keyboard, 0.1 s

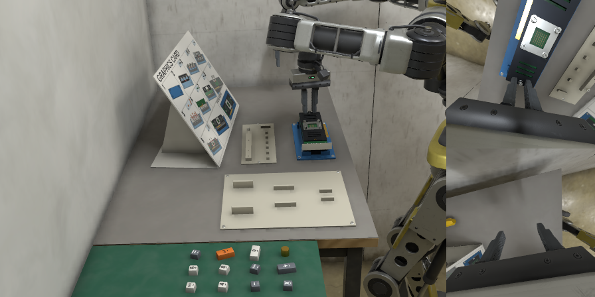R 184 601 1760, 0 100 0, 100 0 -4, 67. L 213 657 1491, 0 100 0, -100 0 -9, 16. Base. Camera 722, -3 46 89, 100 7 0

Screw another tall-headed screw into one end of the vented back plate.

L> z2
